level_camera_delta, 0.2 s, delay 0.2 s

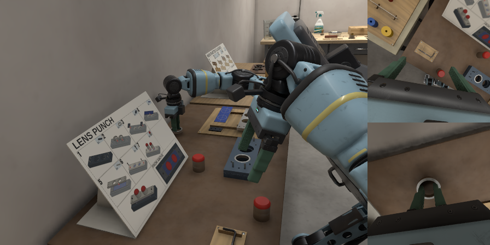R -73 536 1163, 0 100 2, 36 -1 93, 23. L 113 311 501, -34 94 2, 2 -1 100, 110. Base. Camera 556, -3 40 92, 100 7 0

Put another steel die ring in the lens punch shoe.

R528444476500500499502 L500500499
